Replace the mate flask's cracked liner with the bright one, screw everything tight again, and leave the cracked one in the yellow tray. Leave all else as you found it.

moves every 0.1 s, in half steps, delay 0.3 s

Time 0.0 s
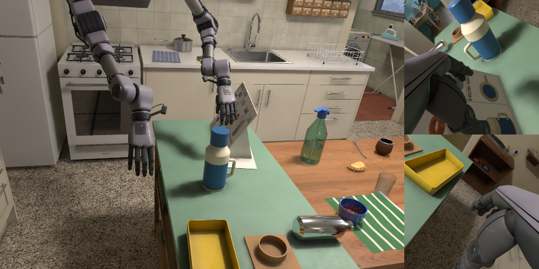C528 R467644472500600500521500402096t515488623i526605624m505606625r484606622l460602603e408551540 L535644574500600500479500598096t515512623i526395624m505394625r484394622l460398603e514561670

hold
R499500499499502499500
R493502490497506494500
R486506477493512487500e484522507
R471512464488520479500e473540515
R457514453482526467500e461548518
R443512444477530459500e453552520
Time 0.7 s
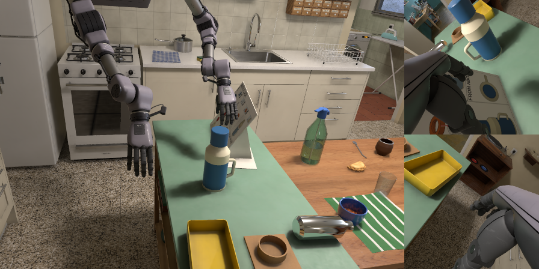C528 R466644469504600498517497401096t515488623i526605624m505606625r484606622l460602603e407552540 L535644574500600500479500598096t515512623i526395624m505394625r484394622l460398603e514561670

R427508442474532450500
R412502446471532444500
R399492456469528439500
R396476470466520436500
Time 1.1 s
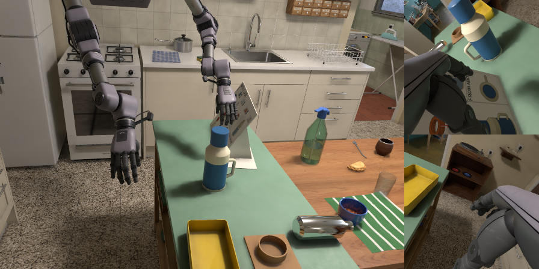C528 R456647458530593480493481402096t515488623i526605624m505606625r484606622l460602603e397563544 L535644574500600500479500598096t515512623i526395624m505394625r484394622l460398603e514561670

R413448484462504434500e425560558
R448416498459484437500
R483400514463466444500
R499402534471454453500
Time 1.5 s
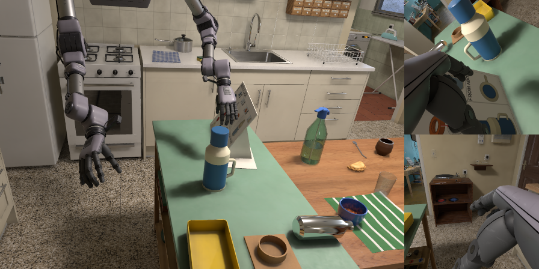C528 R437641449561566455469468411096t515488623i526605624m505606625r484606622l460602603e382575554 L535644574500600500479500598096t515512623i526395624m505394625r484394622l460398603e514561670

R505420554481446460500
R502438568491440467500
R496456573500442477500
R493470576507446485500
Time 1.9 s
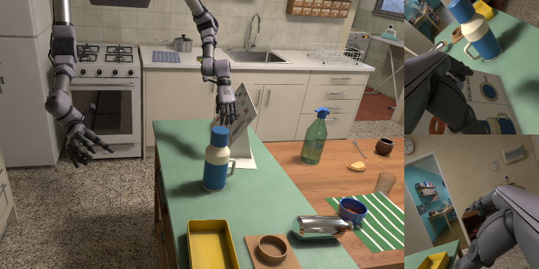C528 R437621456590531468483458411096t515488623i526605624m505606625r484606622l460602603e374580560 L535644574500600500479500598096t515512623i526395624m505394625r484394622l460398603e514561670

R489482572510452490500
R489490561510460496500
R489494544508470500500
R492498530507480502500
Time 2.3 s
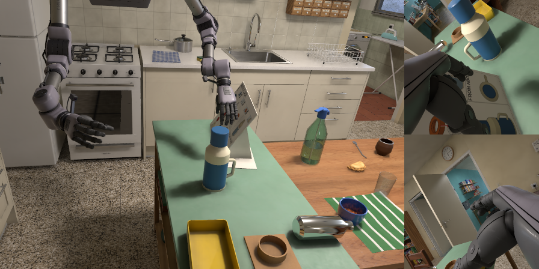C528 R436613473598519505512462408096t515488623i526605624m505606625r484606622l460602603e367582563 L535644574500600500479500598096t515512623i526395624m505394625r484394622l460398603e514561670

R497500514503490500500
R499500504501496499500
hold
hold
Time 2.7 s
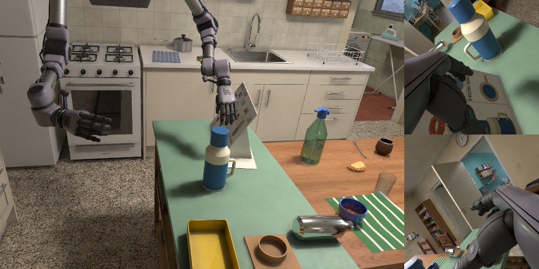C528 R434613480596519521526466409096t515488623i526605624m505606625r484606622l460602603e365583564 L535644574500600500479500598096t515512623i526395624m505394625r484394622l460398603e514561670

hold
R490504490517490506500 L468480461503508509500
R478508480537478512500 L436460422504518518500
R468508467545472515500 L418448395507524524500
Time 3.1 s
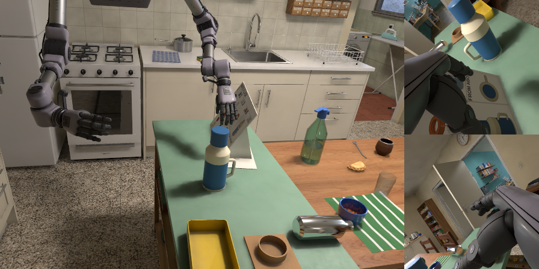C528 R434613480596518521526467409096t515488623i526605624m505606625r484606622l460602603e365583564 L535644574500600500479500598096t515512623i526395624m505394625r484394622l460398603e514561670

R471508473542474515500 L421452398508524526500
R483506486527484510500 L420450397507526527500
R493502493510494504500 L421452395507528527500
L421452395508528528500
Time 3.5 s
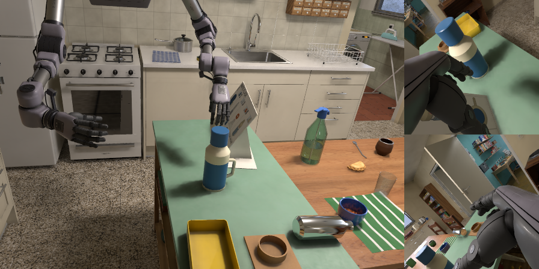C528 R429615476589517542543495410096t515488623i526605624m505606625r484606622l460602603e364576551 L520636557486599505493494600096t515512623i526395624m505394625r484394622l460398603e511571657

L423454391509528530500
R500498500499500501500 L424452390509528530500
L427452393507528530500
L428450394507528530500
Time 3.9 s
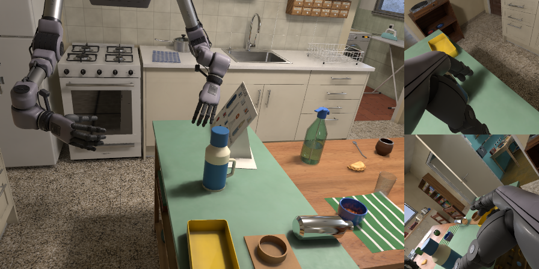C528 R428615475588517545546500411096t515488623i526605624m505606625r484606622l460602603e365574548 L504626536469594515514489598096t515512623i526395624m505394625r484394622l460398603e503583631

L430448395508528528500
L431442394508528528500
L431438394508530528500
L437434400508528528500
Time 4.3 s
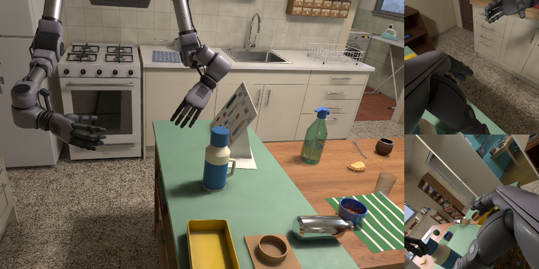C528 R428615476588518545546500411096t515488623i526605624m505606625r484606622l460602603e365574548 L488616514455585527536489593096t515512623i526395624m505394625r484394622l460398603e495584599

L438432404507526527500
L444432413505524526500
L448434420505522523500
L459440434505518517500
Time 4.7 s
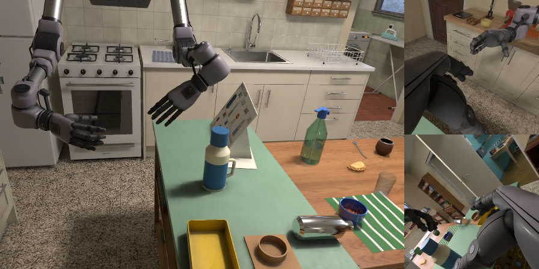C528 R428615476588518545546500411096t515488623i526605624m505606625r484606622l460602603e365574548 L474602494445572543556494582096t515512623i526395624m505394625r484394622l460398603e490570569

L466450447504512513500
L481470471503506509500
L492488489
hold
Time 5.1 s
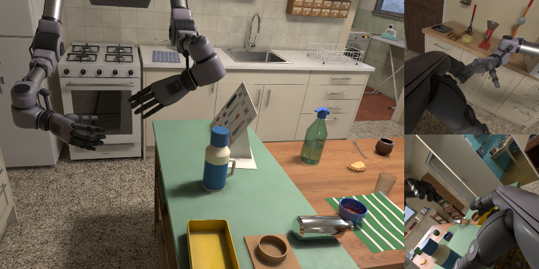C528 R428615475588518545546500411096t515488623i526605624m505606625r484606622l460602603e365574548 L465589480443562553567499574096t515512623i526395624m505394625r484394622l460398603e488546548

hold
hold
hold
B500501499
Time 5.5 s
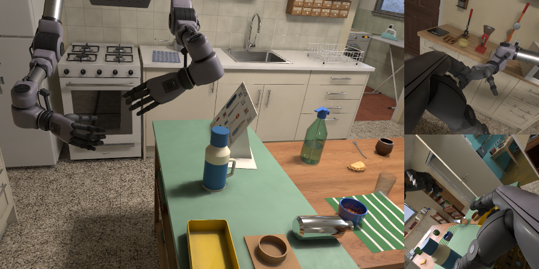C528 R428615476588518545546500411096t515488623i526605624m505606625r484606622l460602603e365574548 L464587479442561554568500573096t515512623i526395624m505394625r484394622l460398603e488541545

B499505497
B498512494
B496520489
B495527485
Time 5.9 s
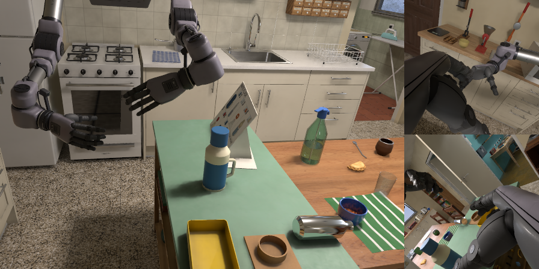C528 R427615476588518545545500411096t515488623i526605624m505606625r484606622l460602603e365574549 L464587479442561554568500573096t515512623i526395624m505394625r484394622l460398603e489542545

B494534481
B493540477
B493546474
B492553470
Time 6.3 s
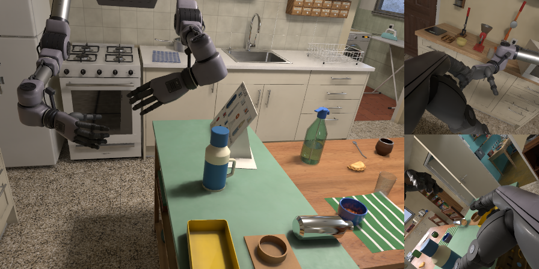C528 R432615479589518541542500409096t515488623i526605624m505606625r484606622l460602603e372574555 L468588481445561556571500570096t515512623i526395624m505394625r484394622l460398603e496542546

B491557468
B490563464
B490566463
B489570461
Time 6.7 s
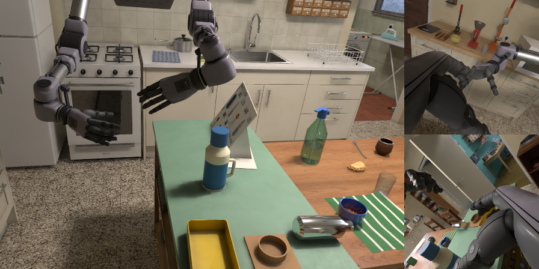C528 R440615486593518533534500406096t515488623i526605624m505606625r484606622l460602603e387574566 L476587485449561561577500564096t515512623i526395624m505394625r484394622l460398603e509541547

B489571460
B489573458
B489575457
B489574458
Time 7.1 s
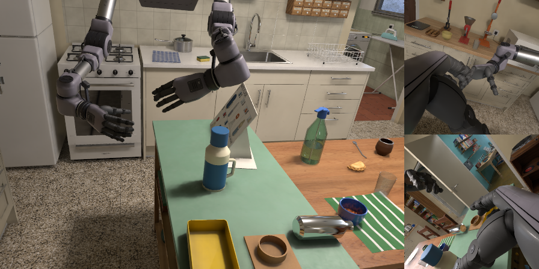C528 R452615494596518523523500403096t515488623i526605624m505606625r484606622l460602603e408574580 L488587489457561566583500555096t515512623i526395624m505394625r484394622l460398603e528541547

B489575458
B489574458
B489573459
B489570461
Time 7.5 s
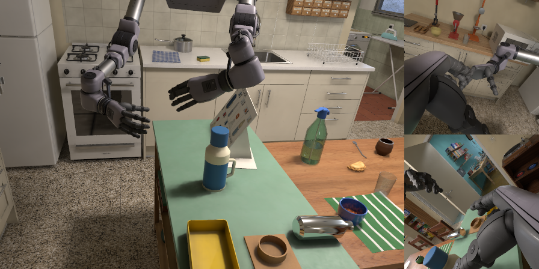C528 R466615501598518511511500401096t515488623i526605624m505606625r484606622l460602603e433574591 L501587491465561571590500545096t515512623i526395624m505394625r484394622l460398603e547541544

B489567462
B490562465
R497500500 B491557468
B492552471
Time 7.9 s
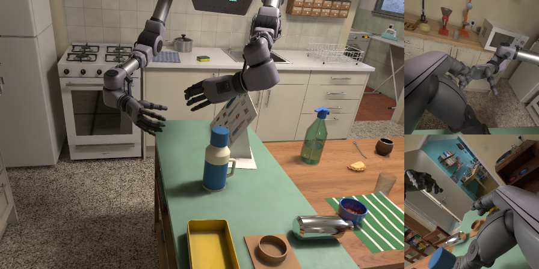C528 R480615506598518500500500400096t515488623i526605624m505606625r484606622l460602603e457574600 L514587492473561574594500534096t515512623i526395624m505394625r484394622l460398603e566541540

B492546473
B493540477
B494533481
B496527485
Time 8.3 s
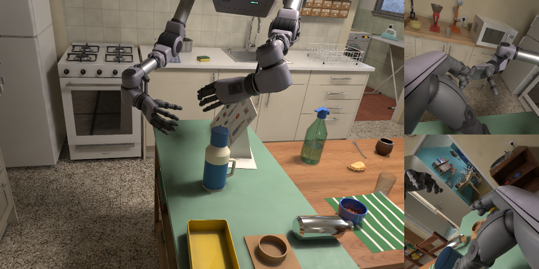C528 R491615508598518491491500400096t515488623i526605624m505606625r484606622l460602603e477574604 L524587492480561576597500526096t515512623i526395624m505394625r484394622l460398603e579541535

B497520488
B498513493
hold
hold
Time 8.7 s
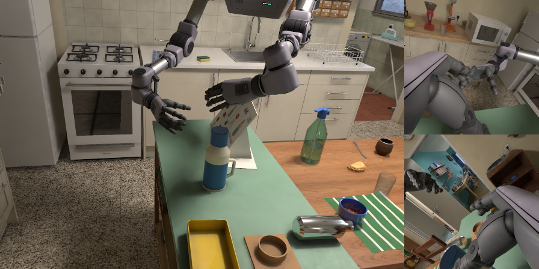C528 R497615509598517487487500401096t515488623i526605624m505606625r484606622l460602603e487574605 L529587491483561577598500521096t515512623i526395624m505394625r484394622l460398603e586542532

hold
hold
hold
hold
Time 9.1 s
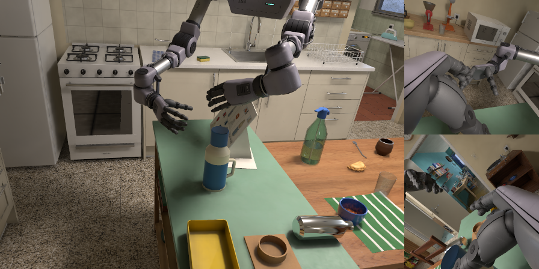C528 R497615510597518486486500401096t515488623i526605624m505606625r484606622l460602603e488574605 L529587491484561577598500521096t515512623i526395624m505394625r484394622l460398603e587542531

R500506500e500506500 L500506500e500506500
R500516500e500516500 L500516500e500516500
R500528500e500530500 L500528500e500530500
R500538500e500538500 L500538500e500538500
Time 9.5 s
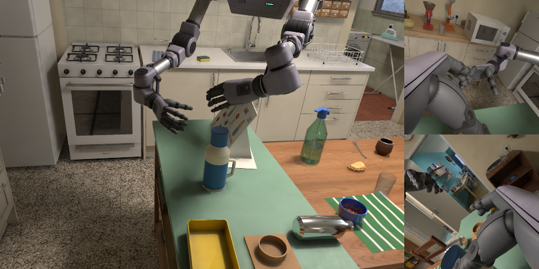C528 R497615510597518486486500401096t515488623i526605624m505606625r484606622l460602603e488574605 L529588491484561577598500521096t515512623i526395624m505394625r484394622l460398603e587542531

R500550500e499540496 L500550500e499536496
R500556500e497538491 L500556500e496528493
R500550500e497540494 L500550500e497532494
R500544500e499542499 L499544499e499540499
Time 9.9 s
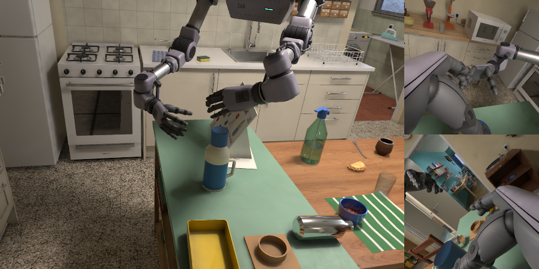C528 R498623510597518486486500401096t515488623i526605624m505606625r484606622l460602603e488581605 L529596491484561577598500521096t515512623i526395624m505394625r484394622l460398603e587549531

R500544500e500544500 L500544500e500542500
R500544500e500542500 L500544500e499540499
R499540499e500544500 L500542500e500544500
R500542500e500544500 L500542500e500544500
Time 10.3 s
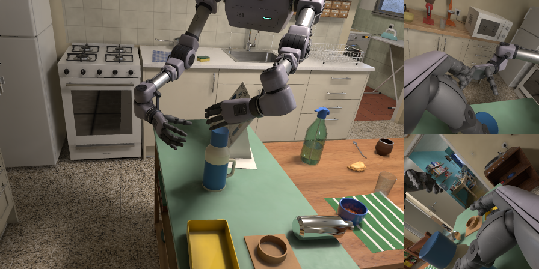C528 R498633510598518486486500401096t515488623i526605624m505606625r484606622l460602603e488590604 L529606491484561577598500521096t515512623i526395624m505394625r484394622l460398603e587556530

R500540500e501544501 L500540500e501544501
R500542500e501544501 L500542500e500544500
R500542500e500544500 L500542500e500544500
R500542500e500542500 L500542500e500542500
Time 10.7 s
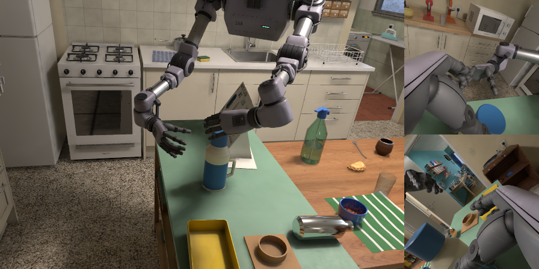C528 R498642510598518486486500401096t515488623i526605624m505606625r484606622l460602603e488598604 L529614491484561577598500521096t515512623i526395624m505394625r484394622l460398603e587565530

R500544500e500542500 L500542500e499540499
R500544500e500544500 L500544500e500542500
R500542500e501544501 L500542500e500544500
R500540500e500542500 L500542500e500542500
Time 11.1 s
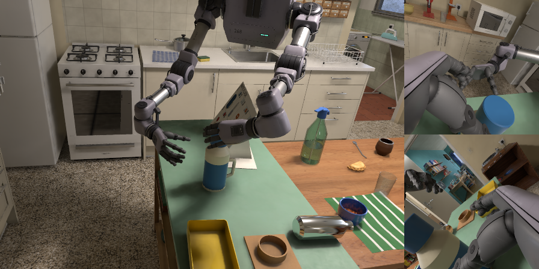C528 R498651510597518486486500401096t515488623i526605624m505606625r484606622l460602603e488607604 L529623491484561577598500521096t515512623i526395624m505394625r484394622l460398603e587574530

R500540500e501544501 L500540500e501546501
R500534500e503548506 L500532500e503554506
R500520500e503540509 L500520500e503548506
Re503522506 Le503526503
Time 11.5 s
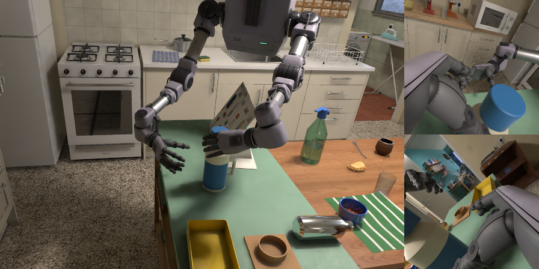C528 R498659510598518486486500401096t515488623i526605624m505606625r484606622l460602603e488616604 L529632491484561577598500521096t515512623i526395624m505394625r484394622l460398603e587583530

R500502500
hold
R500502500
hold
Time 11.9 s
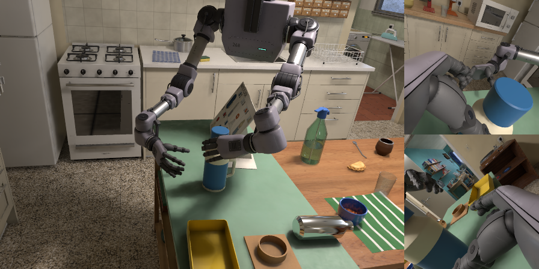C528 R498662510597518486486500401096t515488623i526605624m505606625r484606622l460602603e488621605 L529634491484561577598500521096t515512623i526395624m505394625r484394622l460398603e587589531

R506502500 L501506504
R533504499 L505518523
R559508498 L509532544
R575512500 L508544551
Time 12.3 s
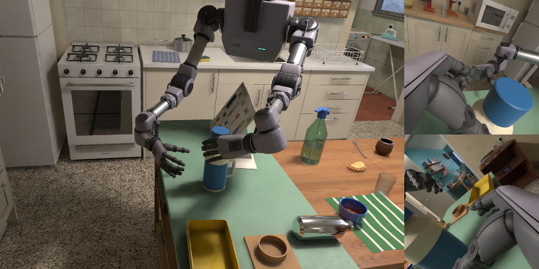C528 R498662509597518486486500401096t515488623i526605624m505606625r484606622l460602603e488621605 L529635492484561577598500521096t515512623i526395624m505394625r484394622l460398603e587590532

R574514498 L502548542
R569514491 L494550534
R567516491 L492550530
R560518493 L494542525
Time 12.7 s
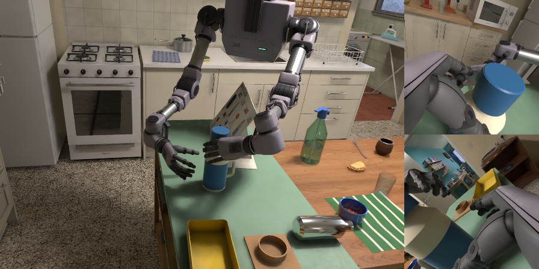C528 R511664509597518486486500401096t515488623i526605624m505606625r484606622l460602603e498626608 L530643500484562577598500521096t515512623i526395624m505394625r484394622l460398603e590604541

R552516494 L495532518
R541514494 L497518508
R531512495 L500506503
R517506497
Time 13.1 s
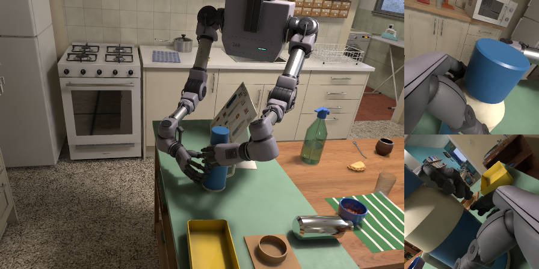C528 R524667508598517486486500401096t515488623i526605624m505606625r484606622l460602603e506627607 L529651505484561577598500521096t515512623i526394624m505394625r484394622l460398603e589608545

hold
hold
Rt500502501i500498501m500498500r500498500l500499501 Lt500498501m500502500r500502500l500501501
Rt500505501i500495501m500495500r500495500l501497502 Lt500495501m500505500r500505500l501503502
